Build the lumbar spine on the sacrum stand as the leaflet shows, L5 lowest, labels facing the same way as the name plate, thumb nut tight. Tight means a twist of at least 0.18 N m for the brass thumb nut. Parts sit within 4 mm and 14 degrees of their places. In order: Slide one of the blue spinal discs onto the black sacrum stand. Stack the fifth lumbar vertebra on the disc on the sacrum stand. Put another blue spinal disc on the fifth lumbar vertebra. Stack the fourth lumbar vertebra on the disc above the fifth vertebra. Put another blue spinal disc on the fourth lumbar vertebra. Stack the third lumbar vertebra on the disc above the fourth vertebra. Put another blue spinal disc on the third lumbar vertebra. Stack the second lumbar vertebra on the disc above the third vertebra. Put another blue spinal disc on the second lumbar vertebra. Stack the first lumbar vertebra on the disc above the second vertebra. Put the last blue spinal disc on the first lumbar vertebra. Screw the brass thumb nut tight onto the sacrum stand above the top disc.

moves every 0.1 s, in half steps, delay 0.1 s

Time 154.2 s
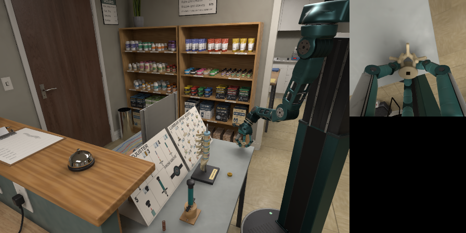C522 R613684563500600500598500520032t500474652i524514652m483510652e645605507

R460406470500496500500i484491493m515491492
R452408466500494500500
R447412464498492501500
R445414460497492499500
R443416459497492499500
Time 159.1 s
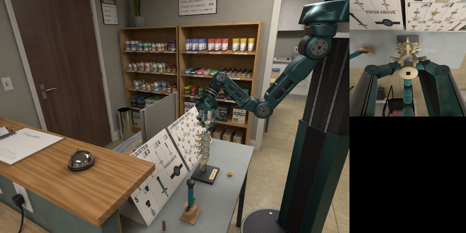C522 R538617500500600500585500553032t500475652i524514652m483510652e606595497

R502536499i482494493
R500532500i482494493
R500520500i482494493
R500510500i482494493
R500506500i482494493
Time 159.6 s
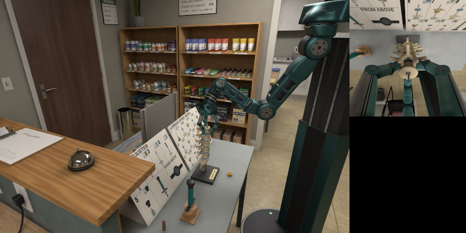C522 R538624500500600500585500553032t500475652i524514652m483510652e610597496

Ri482494493
Ri482494493
Ri482494493
Ri482494493
R500500500t500509496i486495494m511494495
Rt500503499i495498499m504498499
Rt500499500i501500500m499500500
Rt500499500i501501500
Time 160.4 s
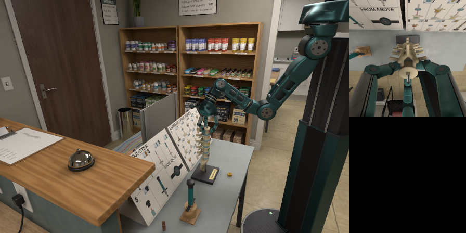C522 R538625500500600500585500553033t500474652i524514652m482510652e610598496

Rt500498500i501501500m499501500
Rt500498500i502501500m498501500
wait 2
R500496500i499500500m495503500
R500474500
R500448500
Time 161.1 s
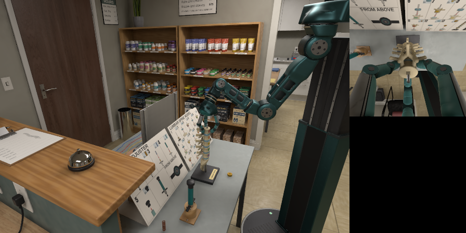C522 R538624500500600500585500553041t500471652i527515652m478513652e610598496

R500432500m498501500
R500432500
R500454500t500499500
hold
hold
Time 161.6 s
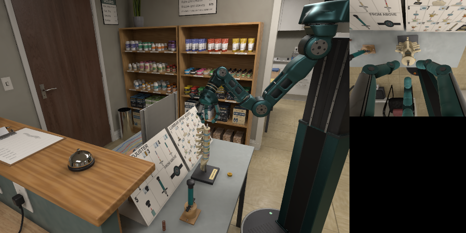C522 R538610500499600500585500553043t500470652i526515652m475515652e604594497

hold
R491482510497500499500
R480464520495498498500
R466444536490498497500
R455434546490500497500
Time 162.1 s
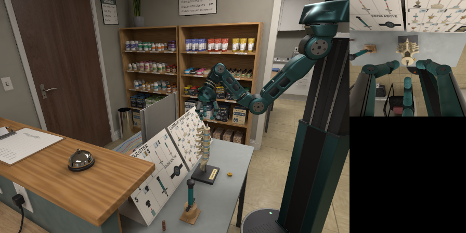C522 R534604503501600496584501554043t500470652i526515652m475515652e597589501

R447428553492500501500
R445430554
R443432554498498505500
R440436553498498507500
R439438554501500510500
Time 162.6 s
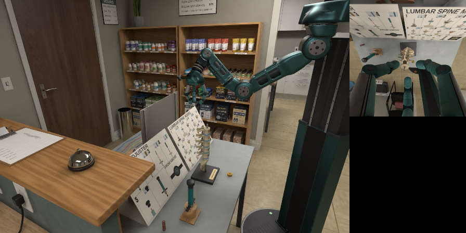C522 R520586518499600492584505555043t500470652i526515652m475515652e583570513

R439440556504500511500
R437442556505500513500
R437444556507500514500
R437444556508500516500
R437444556510500517500
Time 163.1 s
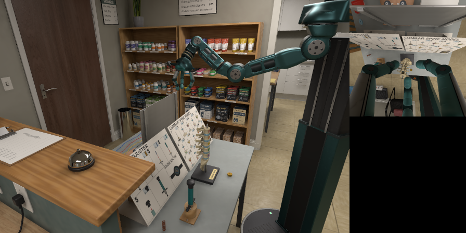C522 R503571532489599496583512555043t500470652i526515652m475515652e576550521

R437444556513502519500
R437446554516504520500
R440450553516504522500
R445454549516504522500
R457464539516504520500
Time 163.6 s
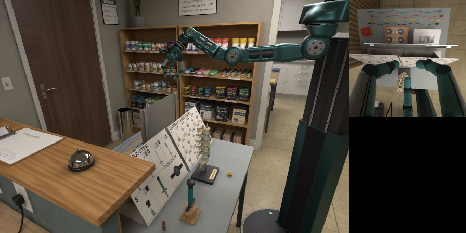C522 R489559546474596507582518555043t500470652i526515652m475515652e573533524

R469474526514502514500
R482486515
R493494505503500503500
hold
hold
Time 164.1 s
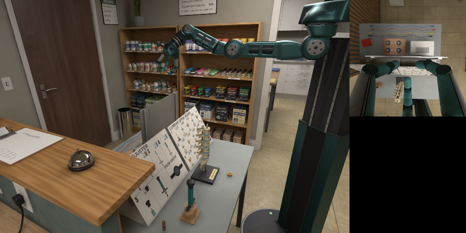C522 R483554551467593515581520555043t500470652i526515652m475515652e573526525

R511508483495500491500t500498500i502501500m497502500
R526516465489502481500
R541526443483502470500m498501500
R552536426481502464500
R557542416483500464500
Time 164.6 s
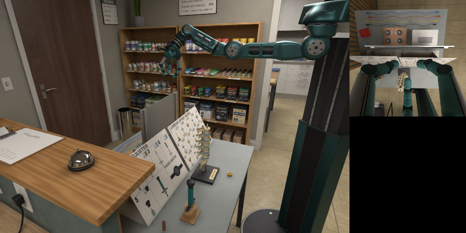C522 R491559540484599505584511553047t500468652i528516652m472516652e571528521

R554546415489500468500
R553546411494498479500
R553546411498498488500
R552546409501498496500
R552546409501496497500
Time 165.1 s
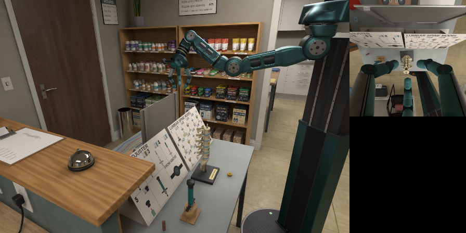C522 R504570520500600500585500553048t500468652i528516652m472516652e571545513

R551546410502494499500
R551546410500494500500
R551546410
R551546412498496501500
R551546412499494498500
